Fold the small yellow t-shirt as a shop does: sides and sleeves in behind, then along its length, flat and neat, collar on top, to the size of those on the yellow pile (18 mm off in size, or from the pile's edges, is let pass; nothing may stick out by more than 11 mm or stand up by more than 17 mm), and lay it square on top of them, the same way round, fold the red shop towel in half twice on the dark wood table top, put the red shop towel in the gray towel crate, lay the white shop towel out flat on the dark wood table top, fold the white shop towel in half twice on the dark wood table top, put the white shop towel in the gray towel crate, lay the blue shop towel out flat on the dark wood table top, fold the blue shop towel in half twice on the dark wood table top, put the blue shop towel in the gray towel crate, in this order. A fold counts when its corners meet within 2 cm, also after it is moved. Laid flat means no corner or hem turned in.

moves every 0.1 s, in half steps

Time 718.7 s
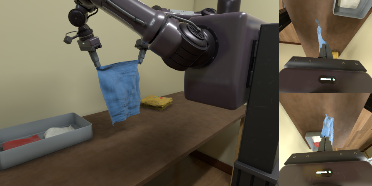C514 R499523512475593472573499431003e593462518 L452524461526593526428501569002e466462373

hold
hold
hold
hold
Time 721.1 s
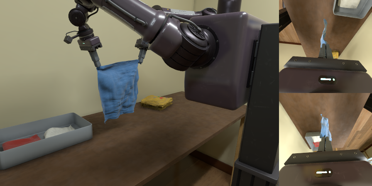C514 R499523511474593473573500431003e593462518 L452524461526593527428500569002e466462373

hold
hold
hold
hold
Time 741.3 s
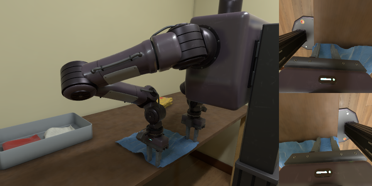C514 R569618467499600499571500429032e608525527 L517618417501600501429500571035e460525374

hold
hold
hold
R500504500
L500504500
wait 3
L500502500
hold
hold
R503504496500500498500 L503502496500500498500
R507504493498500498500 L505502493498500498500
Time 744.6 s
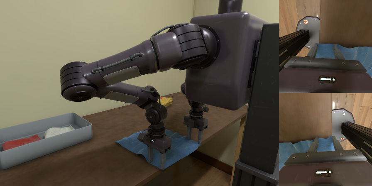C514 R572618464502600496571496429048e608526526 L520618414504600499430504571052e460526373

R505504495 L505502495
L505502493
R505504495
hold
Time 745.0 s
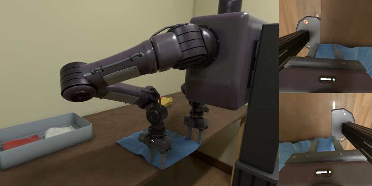C514 R572618463501600496571497429048e608526526 L520618413504600499430504571052e460526373

L505502497498500498503
hold
hold
hold
L500504498500500500497
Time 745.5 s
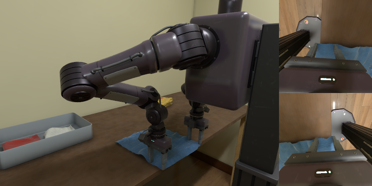C514 R572618463501600496571497429048e608526526 L520618413505600498430504571055e460526373

hold
hold
R505504495 L502502498498500500496
R507504493498500498497 L502502498498500500510
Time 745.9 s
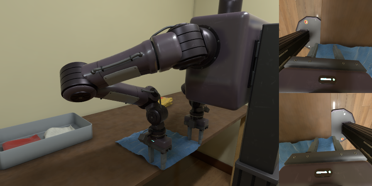C514 R572618463501600496571497429048e608527526 L520618413504600499430504571051e460526373

R507504493 L502502498498500498503
R509504494500500500500
R509504494
R507504493500500500500 L500504500
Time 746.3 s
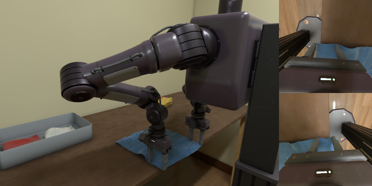C514 R573618462501600497571497429045e608527526 L520618413504600498430504571057e460526373

hold
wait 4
R500504498 L500504500
R500504500 L500504502500500500500
R497504504 L497504504
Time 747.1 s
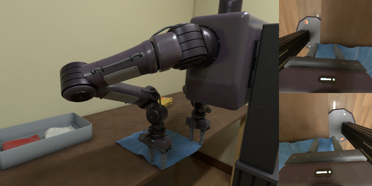C514 R574618462501600497571498429045e608527526 L520618413504600499430504571054e460526373

R495504505 L495504505
R493504507 L493504507500500500500
R492504509 L493504507
R492504509500500500500 L493504507500498500500
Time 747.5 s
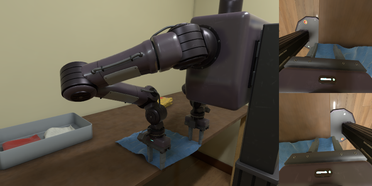C514 R572618463501600497571497429045e608527526 L519618414504600499430503572054e460525373

R492504509 L493504507
R492504509 L493504507502500500500
R492504509 L493504507
R493504507 L493504505500500500500
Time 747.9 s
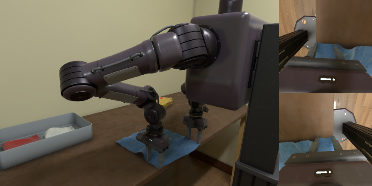C514 R571618465500600497571498430045e608526527 L518618416503600500430502571054e460525373

R493504507 L493504507
R492506509502500500500 L493504507500500502500
R492506509 L495504507
R492506509502502500500 L495504507502500500500
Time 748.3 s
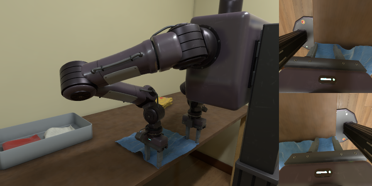C514 R569618466500600498571499430044e608526527 L516618417502600500430501572054e460525374

R492506509502502502500 L493504507
R492506509 L493504507502500500500
R492506509 L493504507502500502500
R492506509502500500500 L493504507
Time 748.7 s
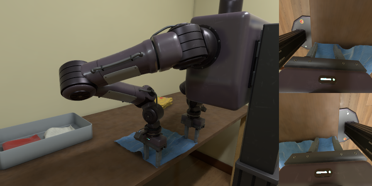C514 R568618467499600498571500429045e608525527 L515618418501600502430500572054e459525373

R495506507
R497506506502500500497 L495504503
L497504504
hold
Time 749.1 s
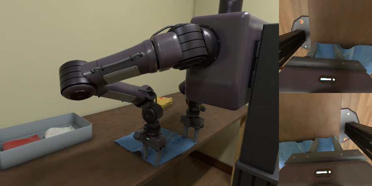C514 R567618468499600499571500429045e608525527 L515618419501600502430500572054e459525373

R500506502502500502509
hold
R500506502
hold
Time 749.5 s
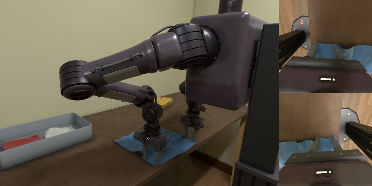C514 R567618468498600499571501429044e608525527 L515618419501600502430500572054e459525373

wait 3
R500502502 L500502502
R500498502500500500500 L500496500
R500490500 L500488500
R500480500500500500497 L500480500500498500494
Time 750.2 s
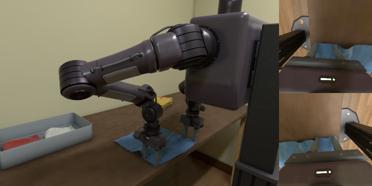C514 R567618468499600499571500429044e608525527 L514617419501600502430499572054e459524373

R500470502500500500496e493480505 L498472502
R497466506 L495466507500500500490
R490460510 L487460514500500500490e492470511
R485456513e486464510 L482456517500500500496e491458515
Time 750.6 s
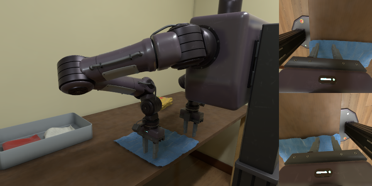C514 R566610470499600499571500429040e608520528 L513610421501600502430500571043e458520374

R485462513e480454508 L482460517e491454517
R490470510e482458507 L487470514e495460515
R495484505e489476504 L495484507e498476510
hold
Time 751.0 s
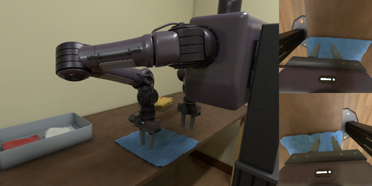C514 R563604472499600499571500429040e604512530 L510604424501600502430500571040e456512377

hold
hold
hold
R488498508 L490498508502500500497
R476496518500500502494 L478496520
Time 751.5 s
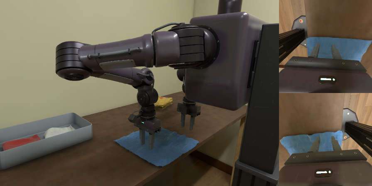C514 R562604473499600499571500429040e604512530 L509604425501600502430499571040e456512376

R462494527 L466494530
R450494535498500502490 L456494538500500498493
R446496538 L453496542503500496500
R446496538499500504486 L453496542502500498496
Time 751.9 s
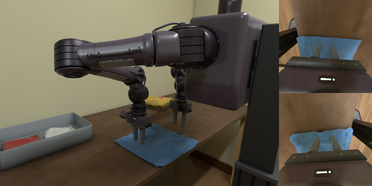C514 R552603480498600497571500429033e604510530 L500603433503600503430500571030e456510375

R446496536499500504500e487486502 L453496542502500498500
R448496537498500502496 L455496544502500498496
R448498537498500502500 L455498542502500498500
R448500535497500504492 L456500540502500498492e499490516
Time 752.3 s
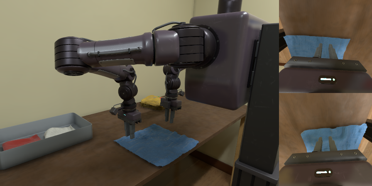C514 R540602489496600496571500429022e600508530 L489602442504600504430500571022e456509377

R448502535497500504500 L457502543505500497500
R448506535497500506494 L459506543505500497494
R449514533497500507500 L459516541505500495500
R451520531495500507495 L461524541507500495494
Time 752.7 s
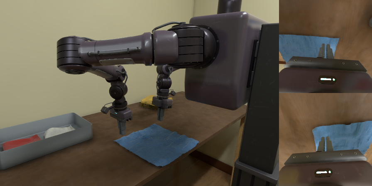C514 R528604497493599493571500429005e597509529 L480604452508599507430500571006e456508380

R461520525 L469524533507500497500
R474516517497500504500 L479518522505500497500
R488508508 L490510510
L500502502
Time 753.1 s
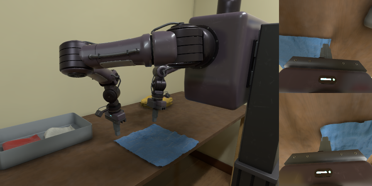C514 R522608501490599490571500430000e594511529 L474609458510599510430500571000e457511383

hold
L502498498
hold
hold
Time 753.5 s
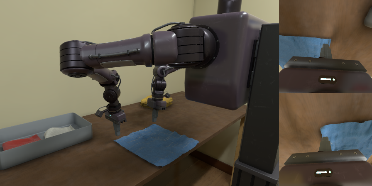C514 R522608501490599490571500430000e594511529 L474609458510599510430500571000e457511383

R505504507502502498500 L500502502497500504500
R510508514505502497500 L497504506495500505500
R512512521507500493500 L494508509493500507500
R512516525508498491500 L494512509492500509500
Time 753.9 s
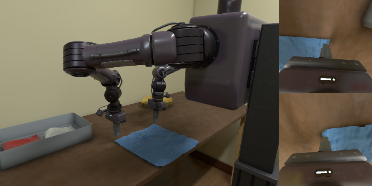C514 R523610505494600495571500429000e593511528 L473610459506600506430500571000e457511387

R510516520508500491500 L495514505492500509500
R510516512508500491500e471500492 L496514501492500509500
R506516503507500495500 L498514500
R500514498 L502516498
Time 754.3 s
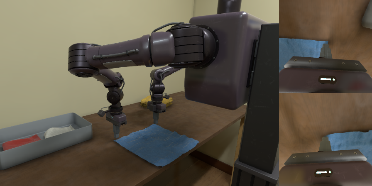C514 R525614507499600499571500429000e589512527 L472614460501600502430499571000e459512393

R501514496 L502514498
R499514496 L502512498
R499512496 L500510498
R499510494 L500510498
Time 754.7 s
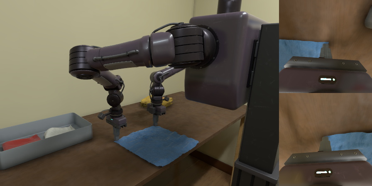C514 R524617506499600499571501429000e588514527 L472617460501600502430499571000e459514393

R497508493 L500510498
R496508491 L502508498
R497506493 L502506500
R499504494
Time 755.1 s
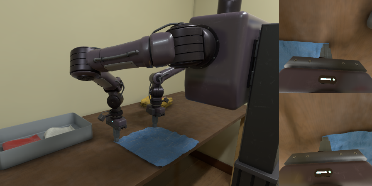C514 R523618505499600500571501429000e587515526 L472618460501600502430499571000e459515394

hold
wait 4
R500504498 L500502500
R500504500
R499504504 L498502502
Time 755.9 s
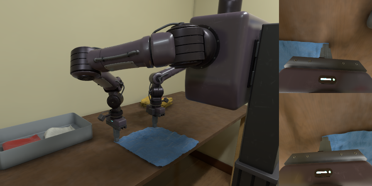C514 R523618505499600500571501429000e586515526 L472618460501600502430499571000e459515394

R498504508 L497502504
R496504509 L495502505
R494504511 L493502507
R493504513 L493502507
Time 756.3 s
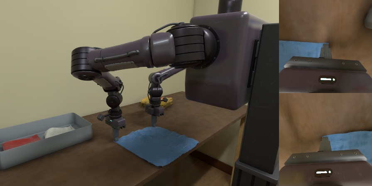C514 R522618507499600499571500429000e586515526 L471618461501600502430499571000e460515395

R493504513500500500500 L492502509
R491504515 L490502510
R491504517 L488502510
R488504518 L488502512e504496519
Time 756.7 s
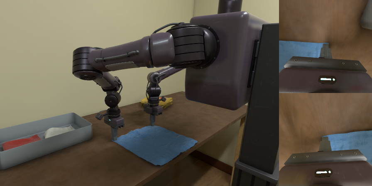C514 R520618510499600499571500429000e584515525 L469618463501600502430500571000e460515396

R487504516 L488502512
R489504514 L490502510
R491504513 L491502506
L495502503
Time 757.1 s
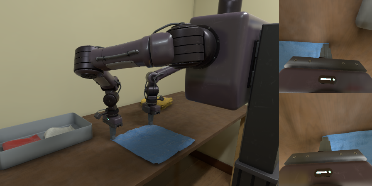C514 R517618513499600499571500429000e583515525 L466618466501600502430499571000e461514399

hold
hold
R502500500 L500498498
R502496500500500500510 L500494498500500500510
R502486500500500502508 L500484500500500500508
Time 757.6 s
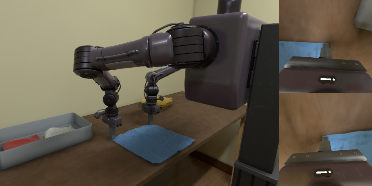C514 R517618513499600499571500429000e583515525 L466618466501600502430500571000e460514399

R502472498498500502523 L502470500502500498523
R504460499497500504500 L503458496505500497500
R504454501497500506531e517474509 L501454494505500497531
R504458501495500505500 L499458494503500496500
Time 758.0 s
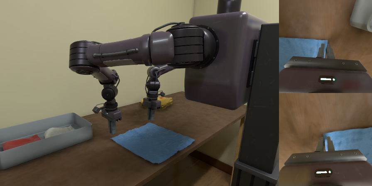C514 R517609514496600497571501429019e586510527 L466609465503600505430499571016e459510395

R504466501 L499468496503500496500
R504482501 L500482498
hold
hold
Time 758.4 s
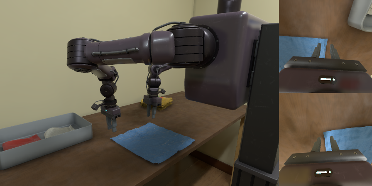C514 R518606514495600495571500429031e588508528 L466606465505600506430499571031e458508393

hold
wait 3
R501510496498500500500 L502510498498502500500
R499520494 L505522497498502498500
R499524494498498498500 L505526497498502498500
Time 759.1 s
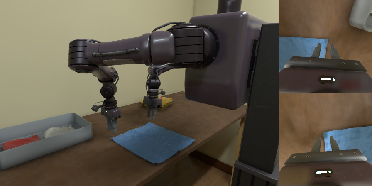C514 R518609513496600495571499429031e588510527 L466608465506600505431501572031e458510394

R499524496498498498500 L505524497496502497500
R499526494496498497500 L504524499496502497500
R501522494496498497500 L504522499498502498500
R501512496 L504514499
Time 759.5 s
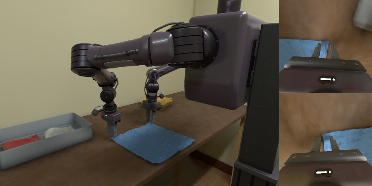C514 R517614512498600492572496431031e585512526 L467614465508600502432504573031e459512396

hold
hold
hold
hold
R502506498 L502506498
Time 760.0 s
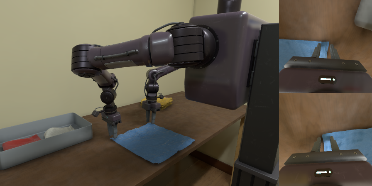C514 R517615512498600492572496431031e585513526 L467614465508600503432504573031e460513396

R504512499 L503512496
R506516499 L505516497
R504514499 L504514499
R504508499
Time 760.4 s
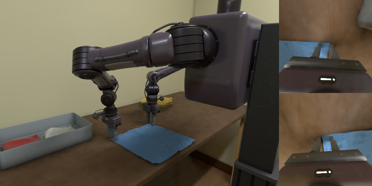C514 R518618512498600492572496431031e585514525 L467618465508600502432504573031e460514397

hold
hold
hold
R502500498 L500500498
R502504498 L500502498
